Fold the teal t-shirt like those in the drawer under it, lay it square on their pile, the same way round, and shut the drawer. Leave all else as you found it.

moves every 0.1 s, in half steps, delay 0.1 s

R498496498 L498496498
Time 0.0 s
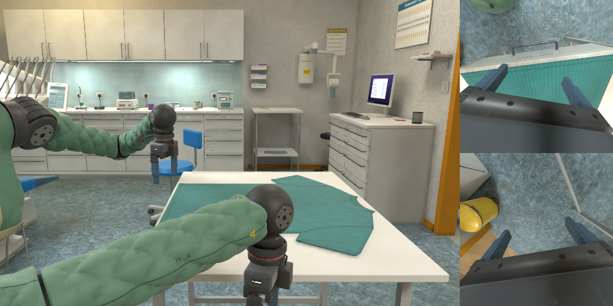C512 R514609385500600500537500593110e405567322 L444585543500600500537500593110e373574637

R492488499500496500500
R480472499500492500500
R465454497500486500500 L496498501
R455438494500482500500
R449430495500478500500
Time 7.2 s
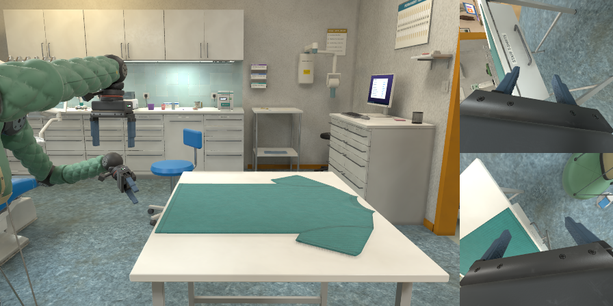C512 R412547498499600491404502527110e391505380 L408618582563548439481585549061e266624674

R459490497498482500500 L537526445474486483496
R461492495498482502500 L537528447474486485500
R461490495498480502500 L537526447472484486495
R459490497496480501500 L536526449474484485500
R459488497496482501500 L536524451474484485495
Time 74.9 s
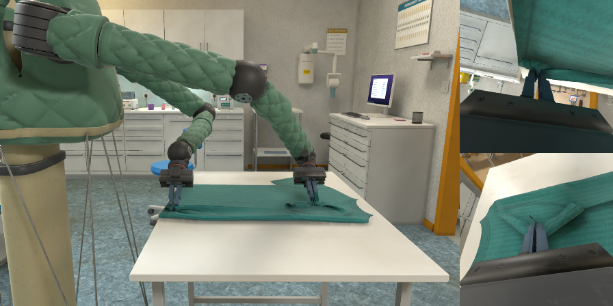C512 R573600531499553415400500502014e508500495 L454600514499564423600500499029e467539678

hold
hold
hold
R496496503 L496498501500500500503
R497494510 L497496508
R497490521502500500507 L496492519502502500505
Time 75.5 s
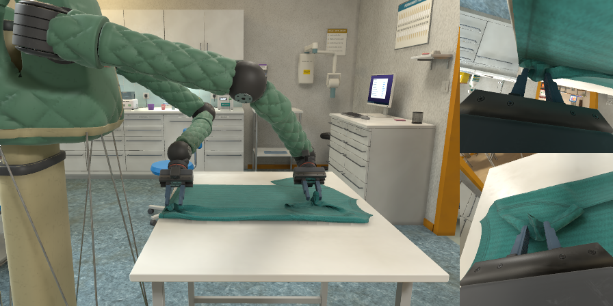C512 R573600532499553415400500502030e508500496 L454600515499564423600500499033e466538679

R496486533506500499500 L498488531504502499500
R497482541508500499510 L499484538504500499503e510450531
R497476541508500499500 L499480540506500499500e510448531
R495472535512500500500 L501474538508500499500
R492468527516500500500e503484504 L501472536512502500500
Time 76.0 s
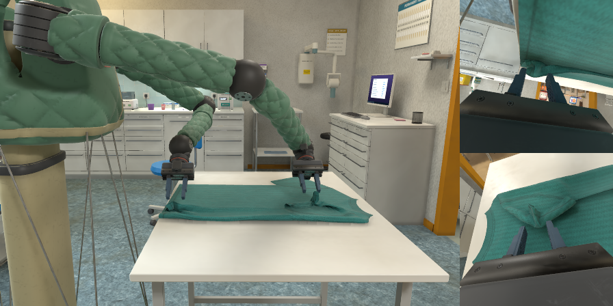C512 R573595543499559420400500502040e508497498 L455595526499568426600499498040e467528687

R491464521520500499500e507480493 L504470532516502500500
R491462521520500499500e504480485 L506466531518500500500
R491464521520500499503e504486487 L504468532516500500503
R491460523520500499500 L505466534516500500500
R489462524520500499500 L504468532514500500500
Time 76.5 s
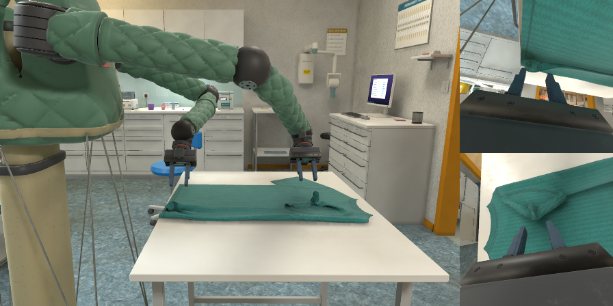C512 R571586550499573432400501501043e510488490 L457587536499578437600499498043e472514690

R492472517516500500500 L503474524512500500500
R495480511510502501500 L502482514508500499500
R497488504 L499490506
hold
hold
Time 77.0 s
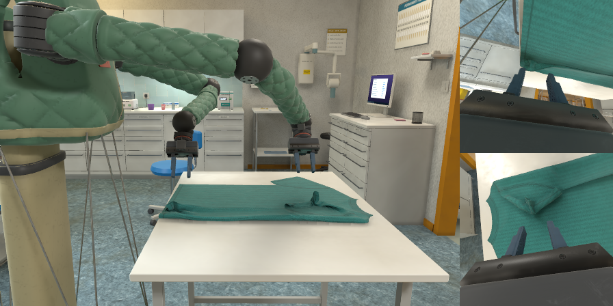C512 R570582553499578438400500502043e511486487 L458583540499581442600499498043e473509692

R497498496
hold
hold
R496498497 L497498494
hold
R497498496
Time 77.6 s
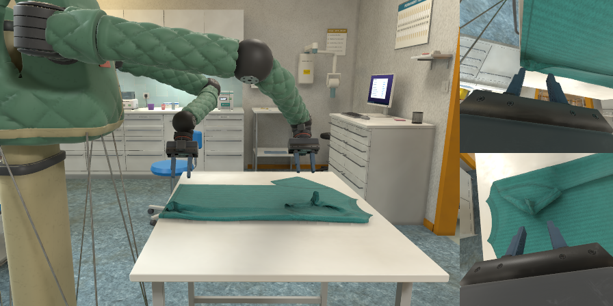C512 R570582552499578438400500502043e511486486 L458583539499581442600499498043e473509691

hold
hold
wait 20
R498496484504500499496 L494500487506500499496
R500496468510498499486 L491504475510500501486
R503496447514500500500 L488506459514500500500
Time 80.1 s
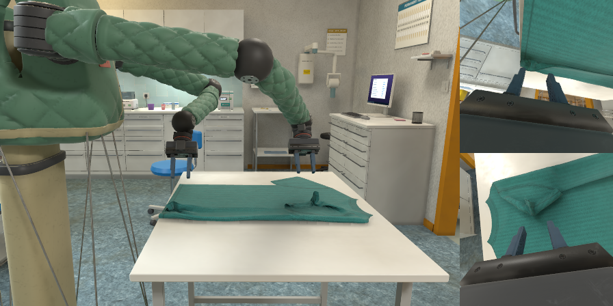C512 R570582549499580441400500502029e511486481 L457584537499583445600500498029e477510687

R503498435518500500490e497498432 L485506450516500500490e556506422
R503498431520500499500e494496424 L485506446518500500500e559504411
R501496433520500499490 L485508448520500499490
R501496433520500499500 L483508450520500499500
R501500435520500499500 L483510452520500499500
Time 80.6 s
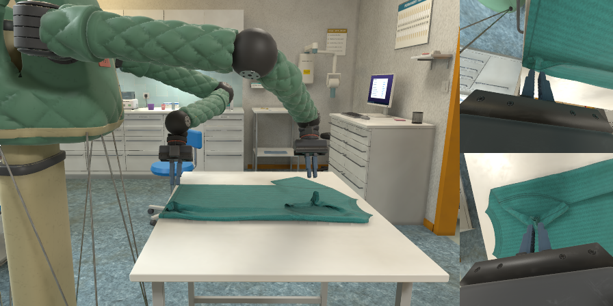C512 R572582531500590456400500501008e509483456 L453586523499592460600500498009e491515662

R502514439518500500500 L488518455520500499500
R502530443518500500500e483526446 L490528459518500500500
R502544451520500501500e482536454 L491538465518500500500
R501550462518500500503e481542462 L495542474518500500503
R499560478512500498503e488548489 L496546486514500500503
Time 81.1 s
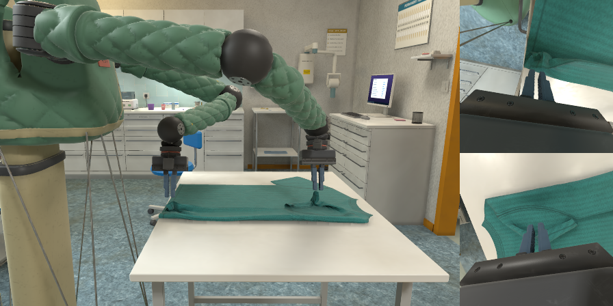C512 R573592517500596473400500502008e503489438 L452595513499597477600500498009e499519639

R497562494508500499503e495548511 L496546497506500499503
R497550504 L497538504502500500500
R497536506500500500496 L497526506500500500496
R499516506 L497512504
L496504503500500500496
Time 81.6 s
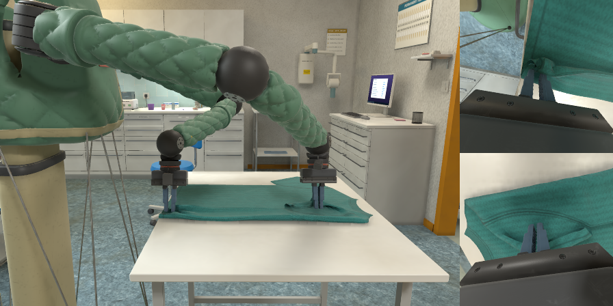C512 R573604517500597476400500502005e502496439 L451604513499598480600500498005e498523636

L498498500
hold
hold
hold
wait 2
R499494504 L499498504
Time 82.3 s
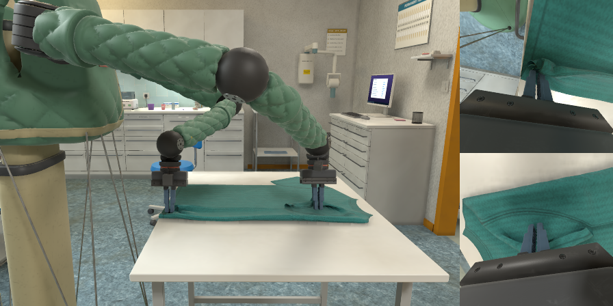C512 R573604517500597476400500502005e502496439 L451604513499598480600501498005e497523636

R499494506
hold
hold
hold
R497498508500500500504 L497498506500500498503
R498498516500500500507 L497498510498500498504
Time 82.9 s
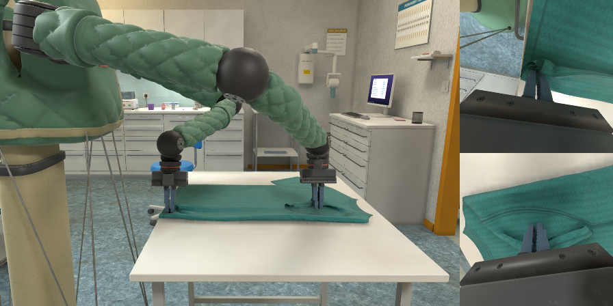C512 R573604518500597476400500502005e502496440 L451604513500598480600500498005e497523637

R497498525 L498498514
R498498529500500500507 L498500518498500500506e499488524
R498498533 L501500520498500500500
R498498533500500500504 L500498518498500500508
R498498533 L498498518498500500500
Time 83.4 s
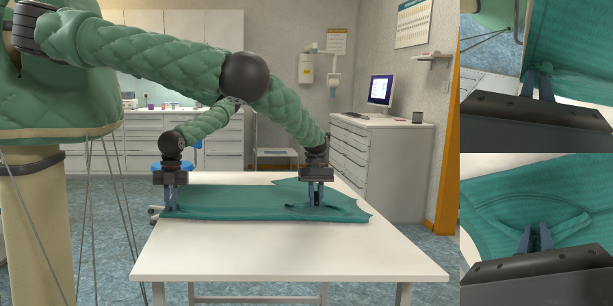C512 R573605526499597476400500502020e504498446 L452605518499597478600500498013e496522643

R498498531500500500508e510510543 L498500518496500499503
R498498533 L498500518
R498496533498500498510 L497500521498500500504
R498498531 L499500520498500500500
R498498531498500500509 L498500518498500500504
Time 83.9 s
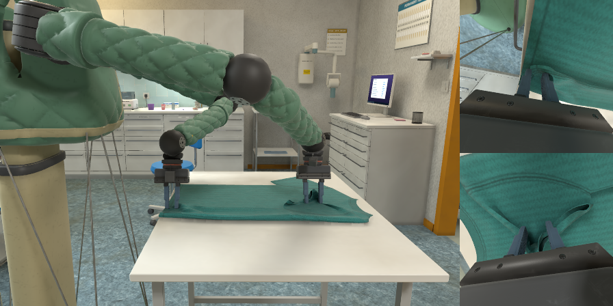C512 R573605535500597475400500501038e506498454 L452605523500597475600500498020e494522650

R498498529498500500500 L498498518498500500500
R498498531498500500510 L498498518498500500504
R498498533498500500500 L499498520
R498496531498500500509 L497500521498500500503
R498496531498500498500 L496500519
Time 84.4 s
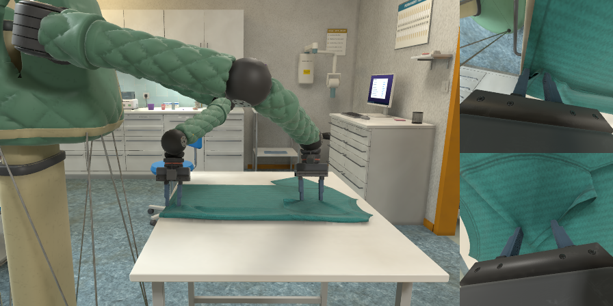C512 R573605543499596473400500502066e507500462 L452605529499596473600500498031e491521657

R498498529498500498508e504508548 L498498518498500498503
R498498529498500500500 L501498520498500498500
R500496528498500500508 L499498520498500500500
R498496531498500500500 L497498521498500500500
R498496531498500498507 L498498518498500500505e494482527
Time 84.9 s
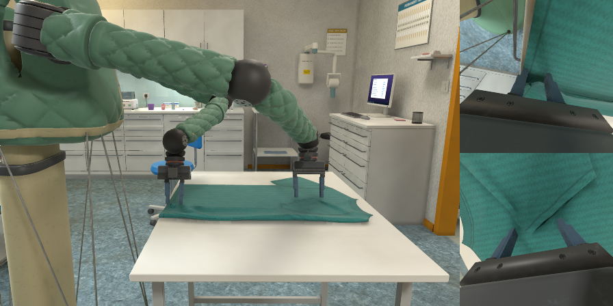C512 R573605552499596471400500502082e508500471 L452605535500596471600500498034e487519665

R498496529498500498500 L499498520498500500500
R499494526498500500500 L499494520498500500500
R499486524498500500500 L498488518
R497478523 L500482518500500500503
R496474519 L500478518
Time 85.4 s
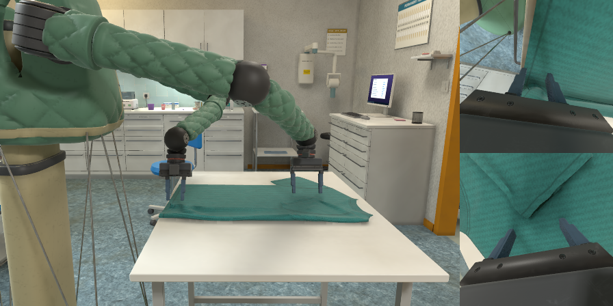C512 R573603560499595469400500502089e508500479 L452603541499595469600500498042e485516672

R496472517 L500476518
R496470519 L500476518
R496472519e502494532 L500478516
R498478514 L502482514
R497482508 L501486510
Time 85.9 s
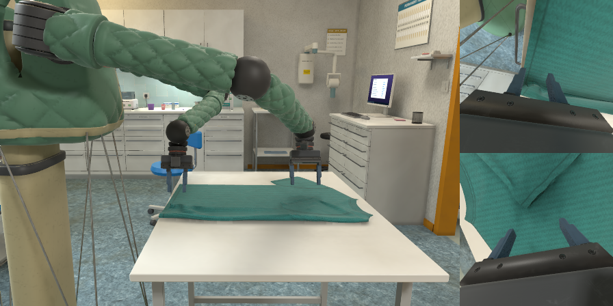C512 R573597565500595469400500502089e509497482 L453598546500595469600500498042e483511678

R496490503
L496496499
hold
hold
hold
hold
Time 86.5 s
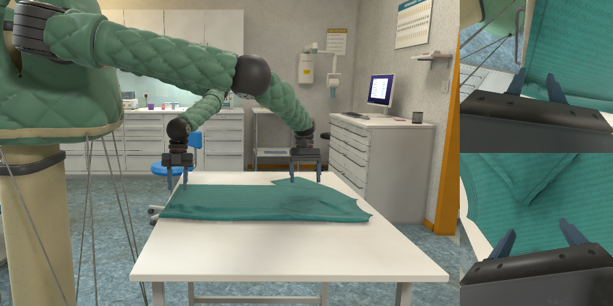C512 R573596565500595469400500502089e509496482 L453597546499595469600500498042e483510679

hold
R497496496 L497498496
hold
R497496496
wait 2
R481494494502500500500 L508496515
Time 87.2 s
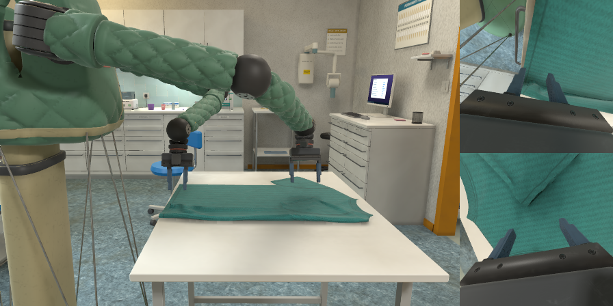C512 R573596565500595469400500502089e509496482 L453597546499595469600500498042e483510679

R462492489504500499495 L521494534504500499500e490462534
R445488483506500499500 L533490554506500499500e484442547
R431484479508500501491 L546486569506502499500
R424484476508500501500 L549484576508500499500
R424484476508500501496e495500448 L547486578508500499500
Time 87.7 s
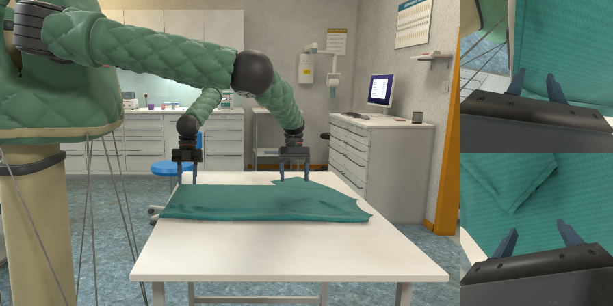C512 R558593561500597475400500501080e509494466 L463594562500597474600500498042e476496692

R424484478508500501500e493498450 L549486578508500499500
R422484478508500501496e491502451 L551486580508500501500
R422486478508500501500e489504451 L551486578508500501500
R424486478508502501495 L550486574510500499500
R423486480508502501500 L552486574510500499500e466458535
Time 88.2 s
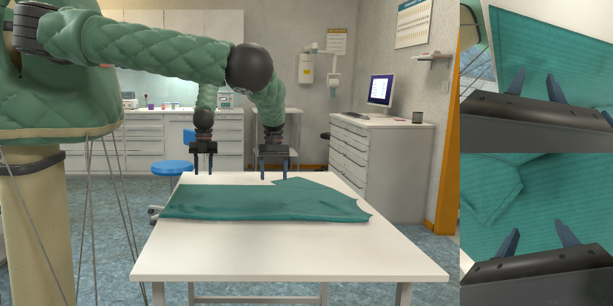C512 R537589555500598482400500502067e506492449 L477591584500598481600500498042e464483707

R421488484508500501496 L556488573508500499500e468460531
R420490493508500501500 L562490568508500499500e477466521
R421492500508500501496 L567492562510500501500
R422496508506500501500 L572492557508500501500
R423498514506500501500 L575496550508500499500
